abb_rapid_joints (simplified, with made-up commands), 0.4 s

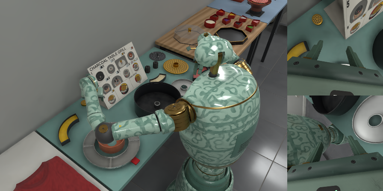R joints 46 55 -14 124 -111 135 -40, 348 -224 181, -33 59 -73, 68 -39 -62, 72. L joints 81 61 -59 90 -121 91 -41, 603 349 135, 34 -28 -89, -63 -77 0, 68. Torso joints 236. Base. Camera -381 860 1130, 56 -49 -67, -66 -75 0
T_ROB_R: MoveAbsJ [45.9,54.9,-13.9,123.5,-111.0,135.1,-40.1], v10, fine, tool0;
T_ROB_R: g_MoveTo 72.0;
T_ROB_L: MoveAbsJ [81.2,61.3,-58.9,90.3,-120.7,91.1,-41.1], v10, fine, tool0;
T_ROB_L: g_MoveTo 67.9;
Set_torso [236.0];
Set_base [0.0,0.0,0.0];

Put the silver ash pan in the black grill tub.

T_ROB_R: MoveAbsJ [42.3,55.8,-17.9,132.6,-130.9,125.8,-28.5], v200, fine, tool0;
T_ROB_L: MoveAbsJ [81.3,61.3,-58.9,90.4,-120.7,91.2,-41.1], v10, fine, tool0;
Set_base [0.1,0.1,0.0];
